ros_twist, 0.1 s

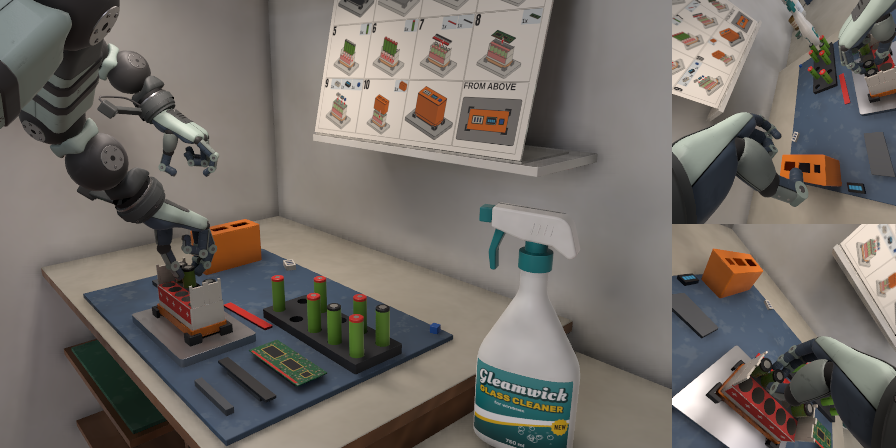R 457 76 94, 5 3 -100, 100 4 6, 13, tips 11 26 104, 20 52 105, 5 52 105, -8 36 47. L 544 263 185, 0 0 -100, -70 71 0, 31, tips 12 -9 91, 13 -70 92, 5 -37 62, -8 -34 55. Base. Camera 192 -672 378, 55 79 -28, 81 -58 -2

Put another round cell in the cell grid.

right_twist: {linear: {x: -0.003, y: 0.000, z: 0.015}, angular: {x: 0.00, y: 0.00, z: 0.00}}
right_gripper: {position: 0.014}
right_thumb: {thumb_x: 0.002, thumb_y: -0.011, thumb_z: 0.001}
right_index: {index_x: 0.003, index_y: 0.011, index_z: 0.000}
right_middle: {middle_x: 0.000, middle_y: 0.010, middle_z: 0.000}
right_ring: {ring_x: 0.000, ring_y: 0.000, ring_z: 0.000}
left_twist: {linear: {x: 0.000, y: 0.000, z: 0.000}, angular: {x: 0.00, y: 0.00, z: 0.00}}
left_gripper: {position: 0.031}
left_thumb: {thumb_x: 0.000, thumb_y: 0.000, thumb_z: 0.000}
left_index: {index_x: 0.000, index_y: 0.000, index_z: 0.000}
left_middle: {middle_x: 0.000, middle_y: 0.000, middle_z: 0.000}
left_ring: {ring_x: 0.000, ring_y: 0.000, ring_z: 0.000}
cmd_vel: {linear: {x: 0.000, y: 0.000}, angular: {z: 0.00}}
